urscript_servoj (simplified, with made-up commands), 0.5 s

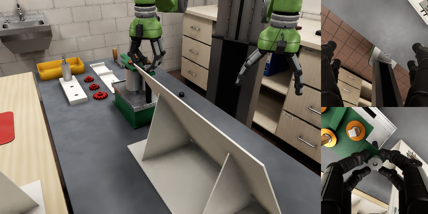R joints -22 26 39 50 116 152 28, 578 2 1061, 0 0 -100, -35 94 0, 14, tips 18 -15 147, 18 15 147, -18 15 147, -18 -15 147. L joints 20 -19 81 55 108 161 -163, 456 337 1060, 0 0 -100, 32 -95 0, 126, tips 18 74 147, 18 -74 147, -18 -74 147, -18 74 147. Torso joints 824. Base. Camera 1089 503 1345, -64 -56 -52, -65 76 -1
right: servoj([-0.3820, 0.4554, 0.6742, 0.8694, 2.0267, 2.6605, 0.4852])
right: rq_move(227)
right: set_thumb([0.018, -0.015, 0.147])
right: set_index([0.018, 0.015, 0.147])
right: set_middle([-0.018, 0.015, 0.147])
right: set_ring([-0.018, -0.015, 0.147])
left: servoj([0.3550, -0.3320, 1.4162, 0.9656, 1.8904, 2.8145, -2.8522])
left: rq_move(0)
left: set_thumb([0.018, 0.074, 0.147])
left: set_index([0.018, -0.074, 0.147])
left: set_middle([-0.018, -0.074, 0.147])
left: set_ring([-0.018, 0.074, 0.147])
set_torso([0.824])
set_base([0.000, 0.000, 0.0000])

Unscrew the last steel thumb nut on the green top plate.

right: servoj([-0.3801, 0.4694, 0.6211, 0.9250, 2.0048, 2.6936, 1.5098])
right: set_index([0.018, 0.016, 0.147])
right: set_middle([-0.018, 0.015, 0.146])
right: set_ring([-0.018, -0.016, 0.147])
left: servoj([0.3550, -0.3314, 1.4105, 0.9693, 1.8928, 2.8117, -2.8504])
set_base([0.000, 0.000, 0.0001])
